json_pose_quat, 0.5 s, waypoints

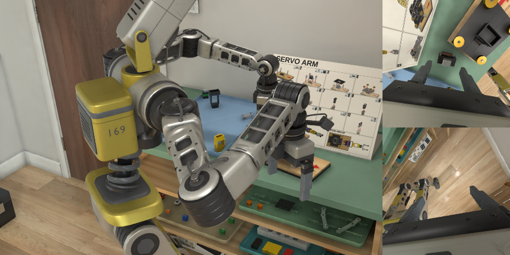R 220 -409 249, 0 0 -100, 0 -100 0, 110. L 502 87 103, 0 0 -100, -72 -69 0, 67. Base. Camera -348 -1146 876, 37 81 -46, 89 -44 -6
{"right": {"position": [0.220, -0.409, 0.249], "rotation": [0.000, 1.000, 0.000, 0.000], "gripper": 0.110}, "left": {"position": [0.502, 0.087, 0.103], "rotation": [0.001, 0.920, -0.391, 0.000], "gripper": 0.067}, "base": [0.000, 0.000, 0.000]}

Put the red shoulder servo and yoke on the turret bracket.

{"left": {"position": [0.502, 0.084, 0.052], "rotation": [0.000, 0.917, -0.398, 0.000]}}
